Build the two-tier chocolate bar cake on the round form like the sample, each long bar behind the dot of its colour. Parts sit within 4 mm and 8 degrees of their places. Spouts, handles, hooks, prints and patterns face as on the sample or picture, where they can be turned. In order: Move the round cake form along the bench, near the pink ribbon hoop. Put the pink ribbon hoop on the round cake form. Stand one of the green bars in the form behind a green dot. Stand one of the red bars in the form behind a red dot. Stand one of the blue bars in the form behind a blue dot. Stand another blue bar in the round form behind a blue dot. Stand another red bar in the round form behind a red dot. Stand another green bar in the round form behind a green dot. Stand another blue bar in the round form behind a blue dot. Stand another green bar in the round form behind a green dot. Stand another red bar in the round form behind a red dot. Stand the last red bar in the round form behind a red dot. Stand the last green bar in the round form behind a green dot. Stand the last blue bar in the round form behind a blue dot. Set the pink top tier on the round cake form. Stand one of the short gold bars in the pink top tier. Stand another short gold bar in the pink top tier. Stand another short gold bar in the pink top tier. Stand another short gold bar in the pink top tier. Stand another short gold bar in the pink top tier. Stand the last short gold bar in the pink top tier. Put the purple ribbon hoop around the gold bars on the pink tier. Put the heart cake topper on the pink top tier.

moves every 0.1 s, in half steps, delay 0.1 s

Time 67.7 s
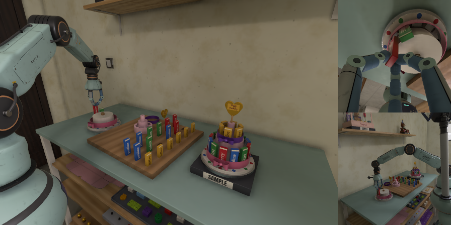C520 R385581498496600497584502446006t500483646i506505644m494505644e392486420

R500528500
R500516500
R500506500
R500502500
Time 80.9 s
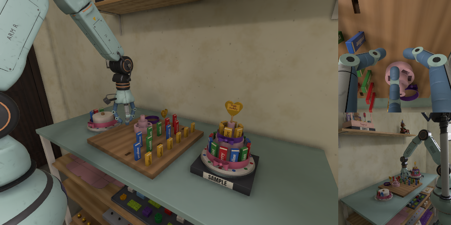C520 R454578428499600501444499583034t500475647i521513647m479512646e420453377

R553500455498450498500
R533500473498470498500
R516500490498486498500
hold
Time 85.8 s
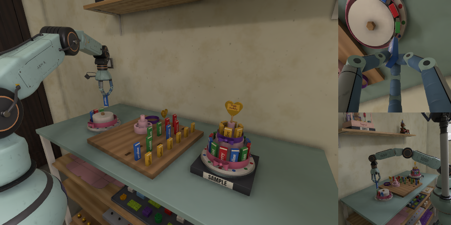C520 R400565508500600497505503600006t500484646i506506644m493506644e397493423

R500542500500496496500
R500568502
R500576500500498498500
R500572500
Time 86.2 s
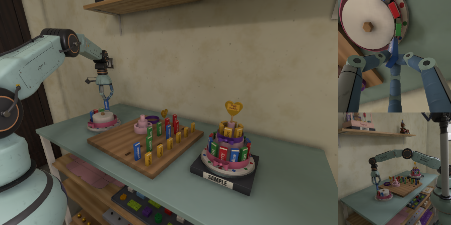C520 R400574508502600497504503600006t500484646i506506644m493506643e396495424

R500554500
R500536500
R500522500
R500516498
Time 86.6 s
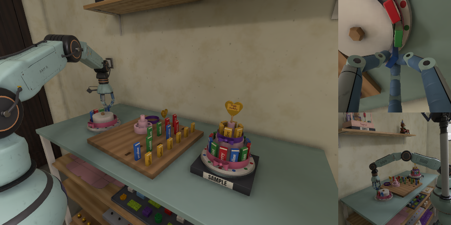C520 R400587508502600497503503600006t500484646i506506644m493506643e396500426

hold
Rt500526484i495482492m504483493
R500500500
hold
Rt500520489i494489494m506491495
Rt500507497i498495499m501496499
Rt500499500i501500500m499500500
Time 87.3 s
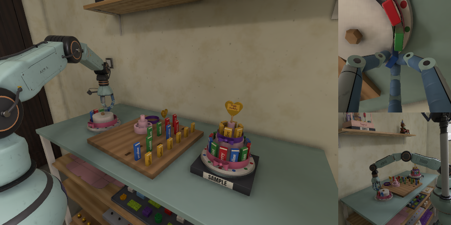C520 R400588508502600497503502600007t500484646i506506644m493506644e396500426

Rt500497500i503501500m497501500
Rt500496500i505502500m495502500
Rt500494499i511505501m490504501
Ri511504502m490504502
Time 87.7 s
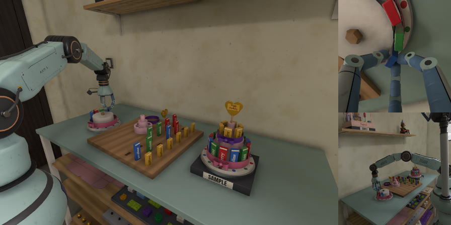C520 R400588508502600497503503600013t500480647i508508644m491507644e396500426

Rt500498500m493503502
R500498500t500501500
R500488500
R504476500t500499500i503501501m497501501
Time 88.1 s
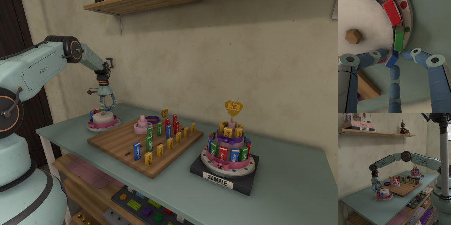C520 R400588508502600497503503600029t500477646i519511646m481511646e396499426

R516460494500496500500
R532452485500490500500
R557462471500482502500
R583484458500476502500
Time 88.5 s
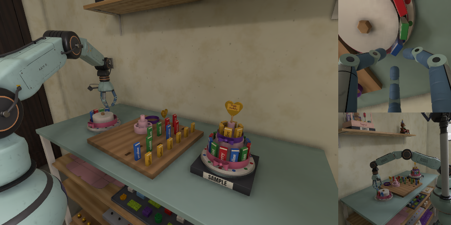C520 R403580506502600498500502600033t500475646i521512647m479512647e398495424

R607496448500470502500
R619498441500466502500
R625498437500464502500
R625500439500464500500
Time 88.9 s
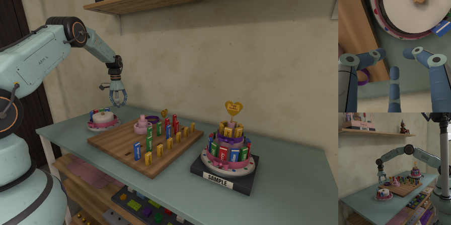C520 R426578495501600499477502597033t500475646i521512647m479512647e409484416

R625500439500464500500
R625500437500464500500
R623500439500464500500
R627500439500462500500
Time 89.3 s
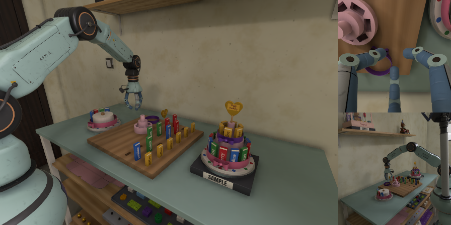C520 R453578482501600499452501588033t500475646i521512647m479512647e422480409

R625500439500464500500
R623500439500464500500
R605500448500468500500
R589500456500474500500
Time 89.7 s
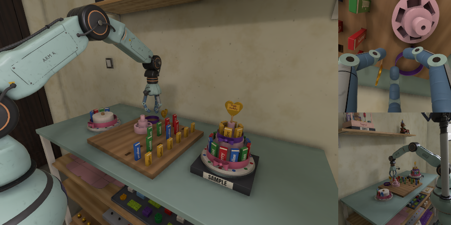C520 R484578467500600500428500569033t500475646i521512647m479512647e438482402

R561500471500482500500
R536500483500490498500
R516500492500496498500
hold
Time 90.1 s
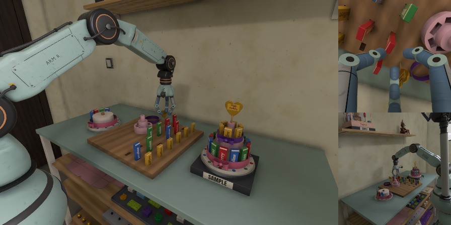C520 R496578461500600500420500560033t500475646i521512647m479512647e443484400

hold
hold
R500508500500498500500
R498518500500496500500i499500500m501500500
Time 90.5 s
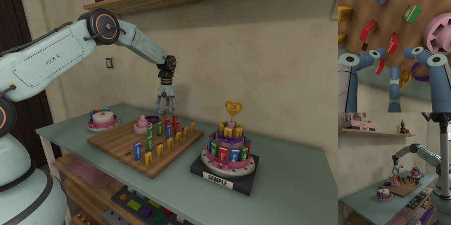C520 R496578461500600500420500560033t500475646i521512647m479512647e443484399

R498534498500494500500t500504499i494497498m505497498
R498544498500494500500t500502500i498499500m502499500
R500538498t500504499i494496498m506497498
R500524500t500503501i498498501m502499501
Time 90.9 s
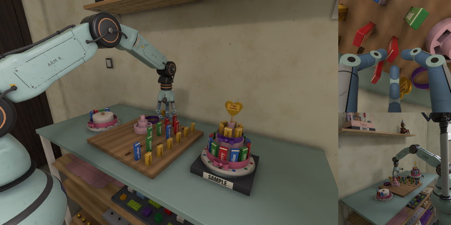C520 R496586461500600500417500556026t500478646i518510646m482510646e444488401

R500510500t500503501i497498501m503498501
Rt500503501i497499501m502499501
R500500500t500505500i496498500m504498500
Rt500506500i495497500m505497500
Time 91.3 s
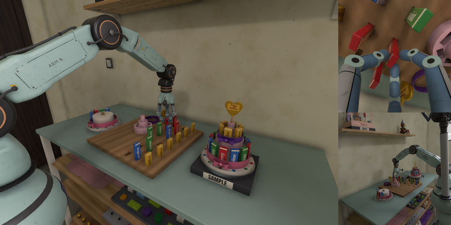C520 R496588461500600500417500556019t500482647i514509647m485509647e444488401

Rt500501500i495497500m502499500
Rt500508496i491494495m509494495
Rt500516491i482489487m518488487
R500498500t500523486i478485481m524485481
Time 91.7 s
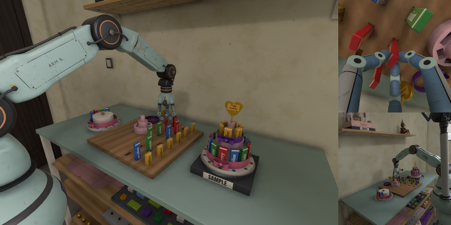C520 R496588461500600500417500556011t500484647i509507646m490507646e444488401

R500482500t500522487i483485485m517486486
R498458502i486485487m515486488
R488418502500506500500t500520489m514486489
R472386505500512500500t500520488i486484487m514485488
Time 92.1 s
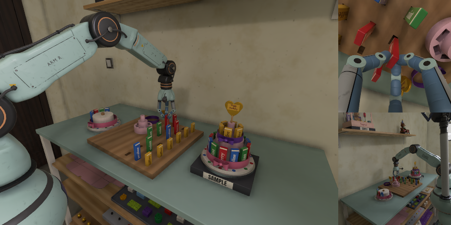C520 R495581461500600500418500557006t500485646i505507643m494507643e443486400

R442388509500524500500
R412410514498536502500t500521488i487483488m513485489
R386450517498548502500
R368482521498556500500
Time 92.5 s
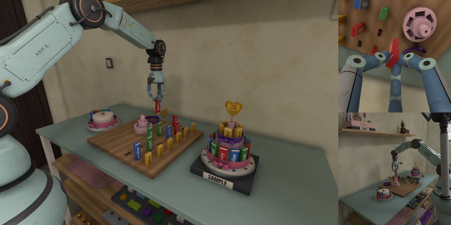C520 R477559464500600500436500577006t500484646i505506644m494506643e430470395

R360498521498558502500i488483488m512484489
R360500521498560502500
R360500521498560502500
R360500521498560500500t500522487i489482488m511484490
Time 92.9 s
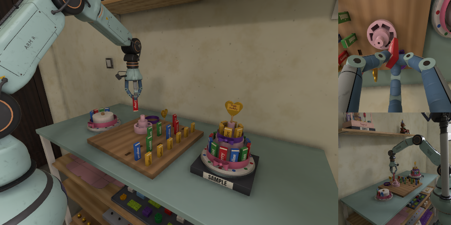C520 R450558468500600499471501596006t500484646i505506644m494506643e419464395

R360500523498560500500
R358502523498560502500
R362500521498560502500i490482489m510484490
R364502521500560500500
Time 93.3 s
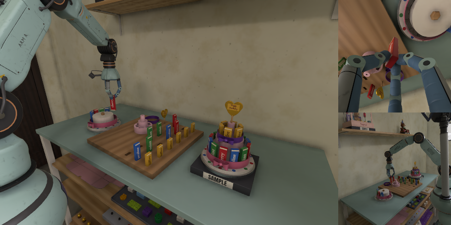C520 R415558473499600498521502598006t500484646i506506644m494506643e403460396

R376510519500554500500
R398520516498544502500m509484491
R432528514498530502500
R460528509500518502500t500523486i491482490m508484491
